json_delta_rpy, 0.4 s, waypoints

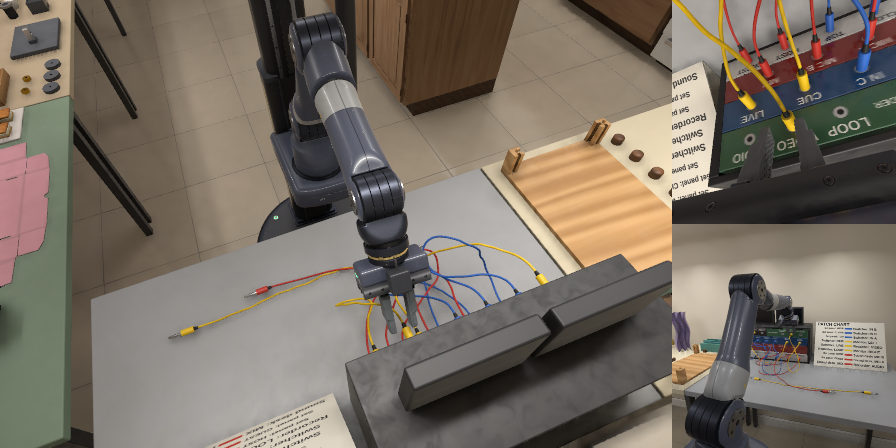R 705 -54 225, 57 -4 -82, 7 100 0, 26. Base. Camera 927 -212 886, -56 16 -82, 36 93 -6

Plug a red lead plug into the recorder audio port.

{"arm": {"position": {"x": -65.8, "y": -40.6, "z": 4.1}, "rotation": {"roll": 0.1, "pitch": -0.1, "yaw": -15.8}}, "base": {"forward": 0.1, "left": 0.0, "turn_left": 0.0}}
